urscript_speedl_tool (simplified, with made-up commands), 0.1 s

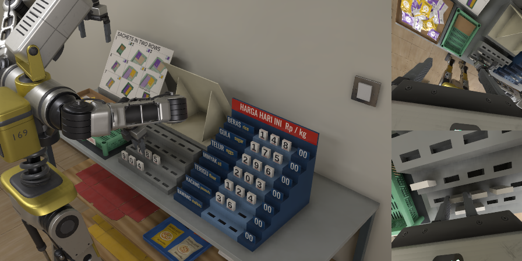R -238 964 1435, 18 97 19, 71 1 -71, 29. L -393 573 1614, 0 100 0, 88 0 -47, 110. Base. Camera 1043, -1 53 85, 100 2 0

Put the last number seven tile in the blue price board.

right: speedl(in_tool([0.000, 0.000, 0.000, 0.00, 0.00, 0.00]), a=5)
right: rq_move(211)
left: speedl(in_tool([0.000, 0.000, 0.000, 0.00, 0.00, 0.00]), a=5)
left: rq_move(0)
set_base([0.000, 0.000, 0.00])
